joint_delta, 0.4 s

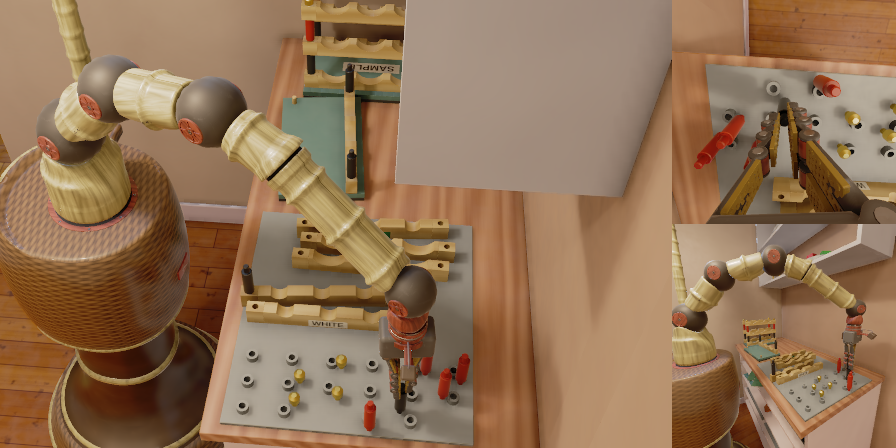R joints 21 41 24 58 0 56 -124, 725 -267 113, 1 0 -100, -98 -22 -1, 9. Torso joints 234. Base. Camera 780 -1079 1484, -14 64 -76, 98 21 -1

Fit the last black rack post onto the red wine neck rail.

R485455499528500517515491 B500500500
